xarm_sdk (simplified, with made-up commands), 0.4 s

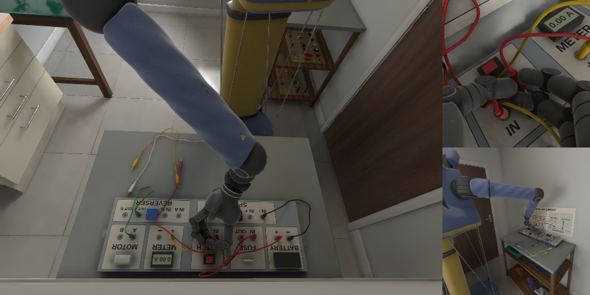R 864 -453 50, 53 -49 -69, -76 -63 -15, 0, tips 0 -10 160, 15 11 162, -15 2 158. Base. Camera 961 -482 793, -49 17 -86, 21 97 8
arm.set_servo_cartesian([863.7, -453.3, 50.5, -168.1, -45.0, -59.0])
arm.set_gripper_position(0)
arm.move_thumb(0.0, -10.4, 159.8)
arm.move_index(15.2, 10.7, 161.8)
arm.move_middle(-15.2, 2.4, 157.9)
base.move(0.0, 0.0, 0.0)

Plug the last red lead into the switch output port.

arm.set_servo_cartesian([857.7, -452.8, 52.2, -167.6, -38.4, -62.6])
arm.move_thumb(0.0, -1.5, 153.8)
arm.move_index(15.2, 0.7, 156.8)
arm.move_middle(-15.2, -0.3, 157.1)
